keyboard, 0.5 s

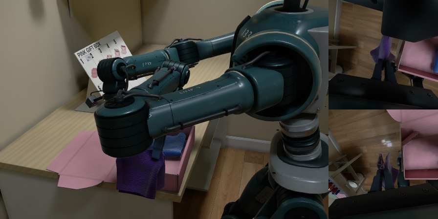R -115 474 734, 11 95 -29, 24 26 94, 8. L -28 474 717, -22 95 -20, 24 25 94, 9. Base. Camera 1441, -1 44 90, 100 2 0

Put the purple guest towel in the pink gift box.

R> d1 f28 w4 k2 x1 L> d1 f28 w3 k2 x2
